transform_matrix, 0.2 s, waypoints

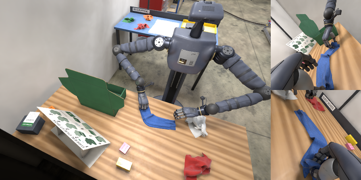R 385 -224 17, 5 3 -100, 82 57 5, 12, tips 15 33 125, 21 61 125, 4 58 125, -12 57 122, -28 57 109. L 430 45 93, 10 -41 -91, -23 88 -42, 56, tips 15 -12 124, 21 -83 125, 4 -83 125, -13 -83 122, -28 -84 109. Base. Camera 1003 -134 962, -62 -18 -76, -30 95 2
right matrix: -0.566 0.823 0.046 0.385 0.824 0.565 0.027 -0.224 -0.004 0.053 -0.999 0.017; gripper: 0.012; thumb: 0.015 0.033 0.125; index: 0.021 0.061 0.125; middle: 0.004 0.058 0.125; ring: -0.012 0.057 0.122; little: -0.028 0.057 0.109
left matrix: -0.968 -0.229 0.104 0.430 -0.252 0.876 -0.411 0.045 0.003 -0.424 -0.906 0.093; gripper: 0.056; thumb: 0.015 -0.012 0.124; index: 0.021 -0.083 0.125; middle: 0.004 -0.083 0.125; ring: -0.013 -0.083 0.122; little: -0.028 -0.084 0.109
base: 0.000 0.000 0.000

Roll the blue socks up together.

right matrix: -0.564 0.824 0.041 0.385 0.825 0.564 0.025 -0.225 -0.002 0.048 -0.999 0.014; gripper: 0.004; thumb: 0.015 0.038 0.125; index: 0.021 0.057 0.125; middle: 0.004 0.053 0.125; ring: -0.012 0.052 0.122; little: -0.028 0.051 0.109
left matrix: -0.968 -0.229 0.104 0.430 -0.252 0.876 -0.410 0.045 0.003 -0.423 -0.906 0.092; index: 0.021 -0.084 0.125; little: -0.028 -0.085 0.109
base: 0.000 0.000 0.001
